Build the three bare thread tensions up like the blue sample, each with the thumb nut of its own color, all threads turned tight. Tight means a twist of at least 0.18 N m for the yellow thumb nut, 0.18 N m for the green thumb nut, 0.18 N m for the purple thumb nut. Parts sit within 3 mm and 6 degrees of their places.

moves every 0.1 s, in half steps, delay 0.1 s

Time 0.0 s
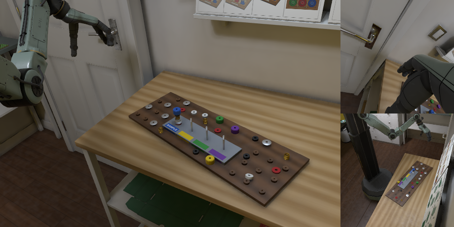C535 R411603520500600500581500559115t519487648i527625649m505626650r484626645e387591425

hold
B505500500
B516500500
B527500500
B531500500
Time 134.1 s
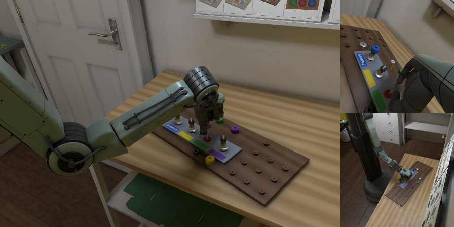C535 R511650439500600500528500596010t523535629i524575631m508553581r487550572e428609378

R500534500
R500536500
R500536500
R500528500
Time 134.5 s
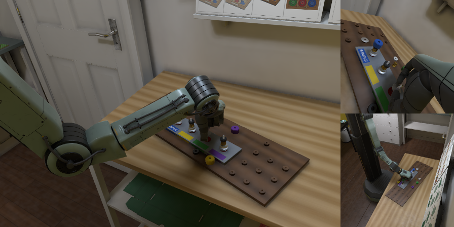C535 R511658439500600500528500596010t523535629i524575631m508553581r487550572e427609378

R500518500r500500501
R500508500t500501500i500499500
Rt500499500i500501500r500500499
Rr500500499
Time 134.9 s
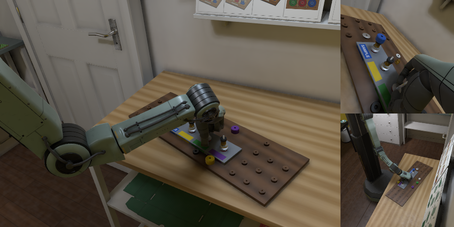C535 R511661439500600500528500596010t523535629i524575631m508553582r487550573e427609378

Rt500498500i500502500
Rt500496500i499505500m500499503r500499503
Rt500494500i499508500m500499506r500499506
Ri499506499m500500506r500499506
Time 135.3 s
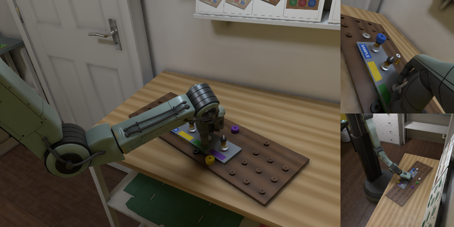C535 R511661439500600500528500596014t523532629i523578631m508553582r487549573e427609378

Rt500499499r500500504
Rm499500502r500500502
hold
Rm500500501r500500501
hold
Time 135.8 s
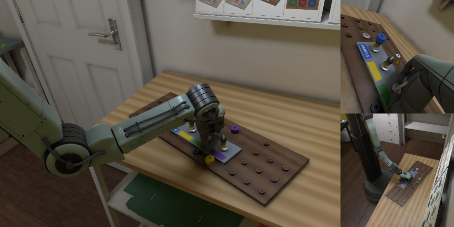C535 R511661439500600500528500596020t523529628i523584630m508552589r487548579e427609378

hold
R500492500
R500482500
R500464500
R496450505498502501500
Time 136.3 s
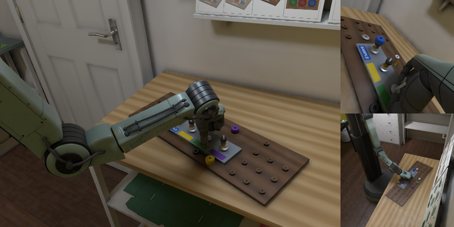C535 R511659439500600500528500596020t523529628i523584630m508553589r487548580e427609378

R487442516
R474442529500502500500
R460454548500504500500
R447470564501506502500
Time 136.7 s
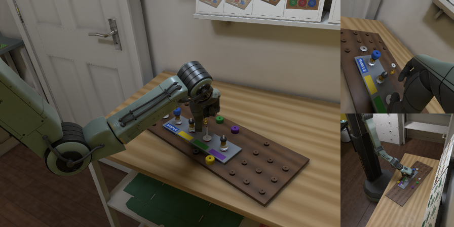C535 R507646443501600500530500595020t523529628i523584630m508553589r487548580e427609379

R438486572501508502500
R434498577500508500500
R432506579500508500500
R432512579500508500500
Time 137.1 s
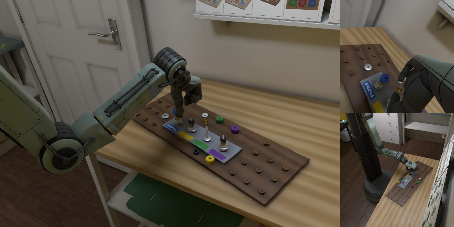C535 R491644462500600500537500593020t523529628i523584630m508553589r487548580e418611383

R437528575500506500500
R441546570503506501500
R451558556503506501500
R465558538
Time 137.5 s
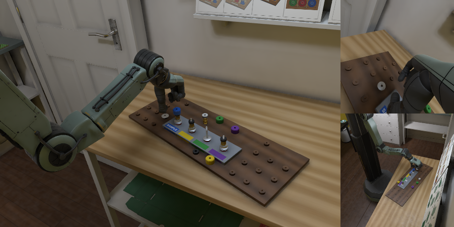C535 R480651475500600500541500591020t523529628i523584630m508553589r487548580e414612385

R480546520
R493528507
R498512501
R500504500500502500500
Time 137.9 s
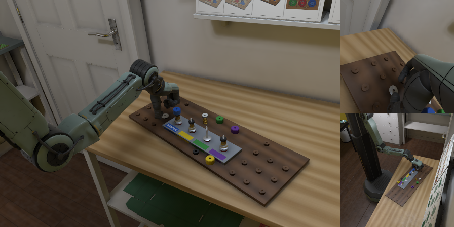C535 R476660480500600500541500591020t523529628i523584630m508553589r487548580e412612386

hold
hold
R502504499
R502512499502498499500
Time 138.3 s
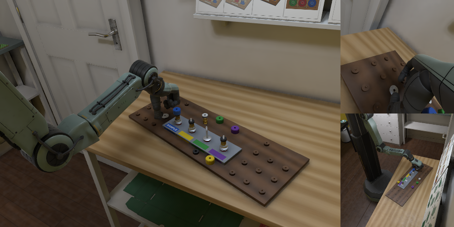C535 R476660480500600500542500591020t523529628i523584630m508553589r487548580e412612386

R502516499
R502516499
R500512500
R499508498
